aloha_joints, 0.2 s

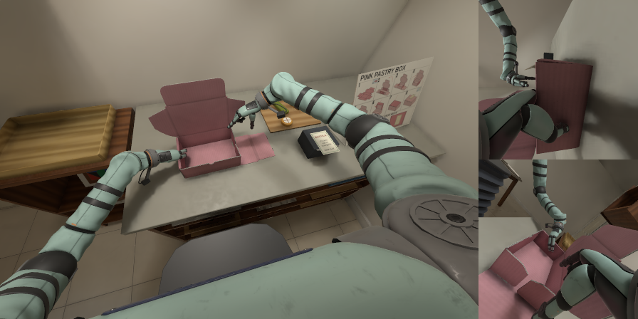R joints 57 47 -50 72 137 -75 -50, 537 -144 927, 1 24 -97, 3 97 24, 59, tips 12 -10 103, 13 87 104, 5 37 63. L joints 26 33 -28 90 92 -49 -81, 524 115 839, 63 -22 -75, 11 97 -20, 4, tips 13 -31 103, 18 -48 103, 3 -48 106. Torso joints 283. Base. Head -14 53. Camera 107 -18 1397, 51 -15 -85, -25 -97 2
[0.455, 0.575, -0.490, 1.565, 1.604, -0.859, -1.405, 0.05, 0.013, -0.031, 0.103, 0.018, -0.048, 0.103, 0.003, -0.048, 0.106, 1.000, 0.822, -0.875, 1.253, 2.393, -1.307, -0.872, 0.74, 0.012, -0.010, 0.103, 0.013, 0.087, 0.104, 0.005, 0.037, 0.063, 0.283, 0.000, 0.000, 0.000, -0.250, 0.929]

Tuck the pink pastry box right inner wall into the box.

[0.451, 0.571, -0.488, 1.559, 1.608, -0.855, -1.426, 0.00, 0.016, -0.058, 0.089, 0.017, -0.038, 0.099, 0.004, -0.032, 0.097, 0.990, 0.827, -0.866, 1.235, 2.407, -1.326, -0.892, 0.71, 0.013, -0.007, 0.104, 0.013, 0.086, 0.104, 0.005, 0.037, 0.063, 0.283, 0.000, 0.000, 0.000, -0.249, 0.929]
